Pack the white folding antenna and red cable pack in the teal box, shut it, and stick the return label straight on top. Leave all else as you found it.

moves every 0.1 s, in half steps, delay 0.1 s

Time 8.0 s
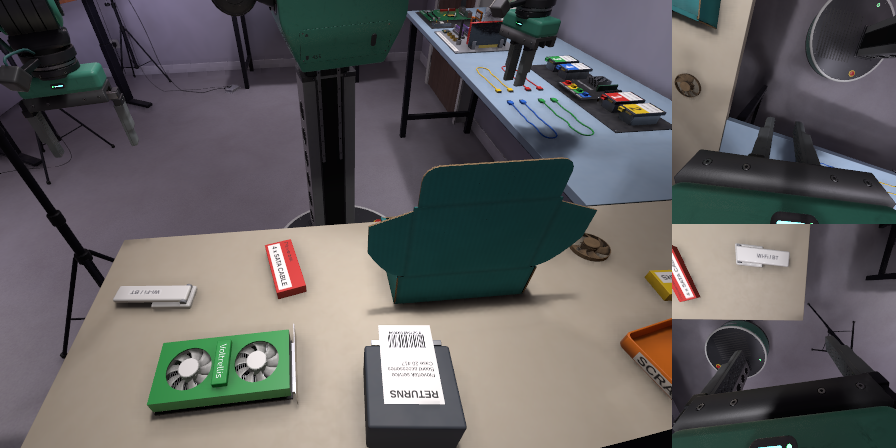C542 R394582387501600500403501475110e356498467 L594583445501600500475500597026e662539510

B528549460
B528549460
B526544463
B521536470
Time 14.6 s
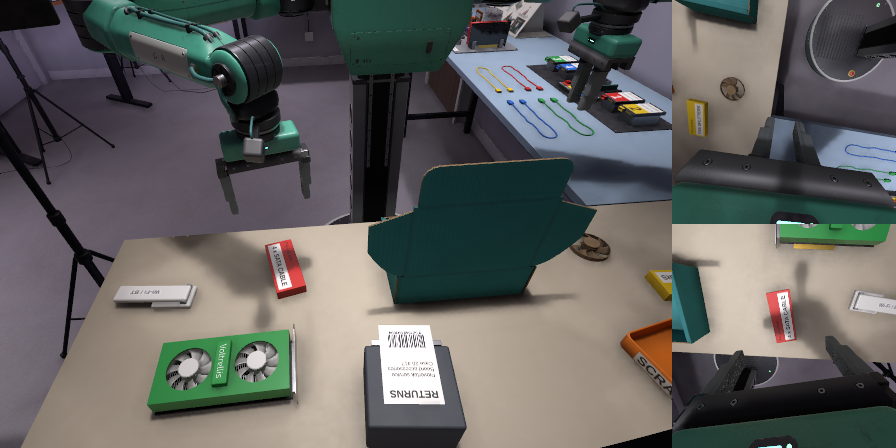C542 R469599368500600500405500469110e397541427 L613583417500600500493500600026e690539469

R499530502e503532499 L499530502e499532497
R499542502e503546499 L499542502e499546497
R499550502e503552499 L499550502e499550497
R501554503e503552499 L499554502e499552497
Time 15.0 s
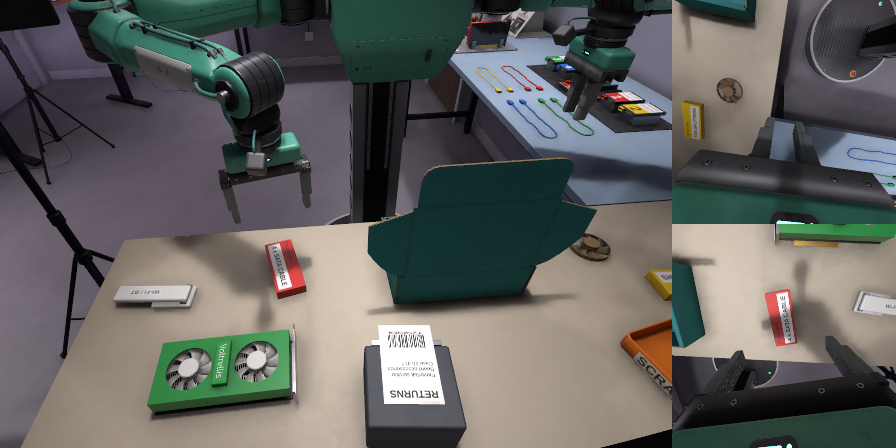C542 R469607368500600500405500469110e397550427 L613591417500600500493500600026e690548469

R501550503e503548499 L499550502e498548499
R499544502e503546499 L501546503e498544499
R499540502e501546498 L501542503e499546497
R499540502e503546499 L499540504e499548497
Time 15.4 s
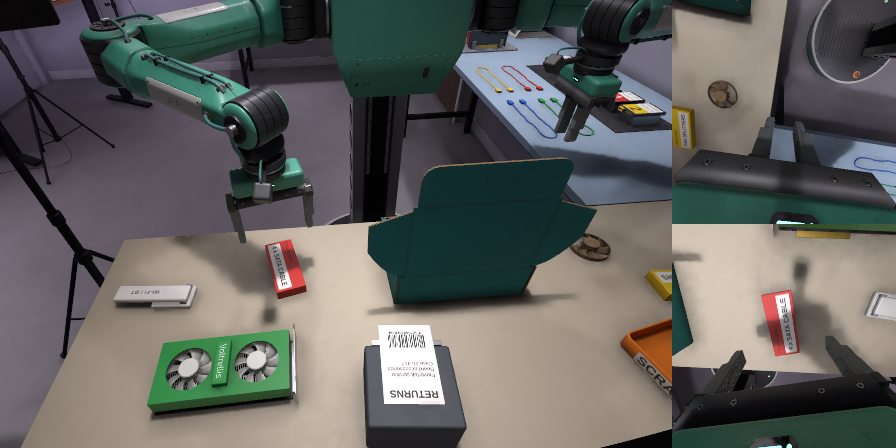C542 R469618368500600500405500469110e397560427 L613602417500600500493500600026e690558469

R499534502e503542499 L499532502e499544497
R499520502e503528499 L499520502e499528497
hold
hold
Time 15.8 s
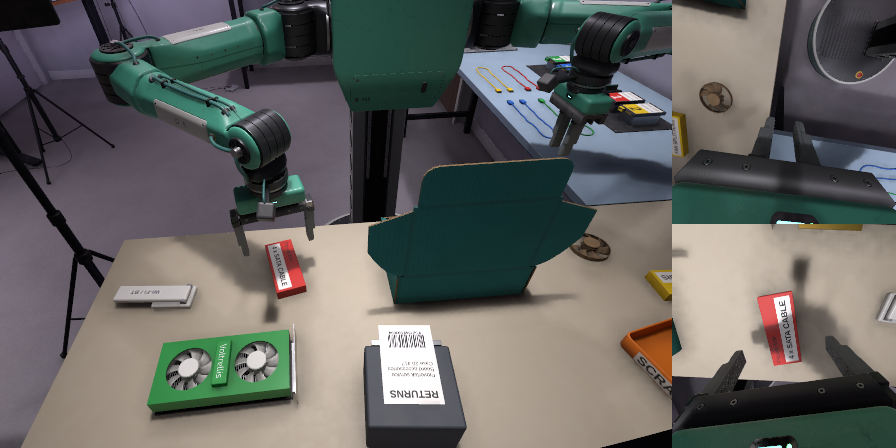C542 R469624368500600500405500469110e397566427 L613608417500600500493500600026e690564469

hold
hold
hold
R504522499500500500465
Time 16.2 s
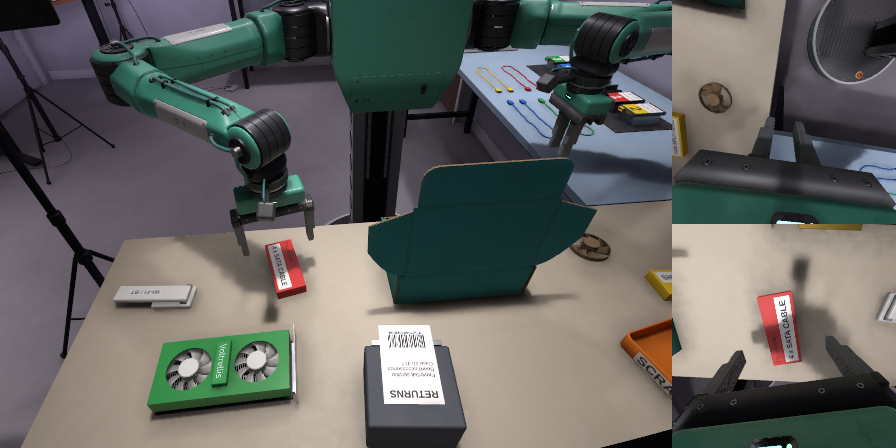C542 R469624368500600500405500469110e397566427 L613608417500600500493500600026e690564469

R507546498
R505556497
R503552499499502497500
R502546501
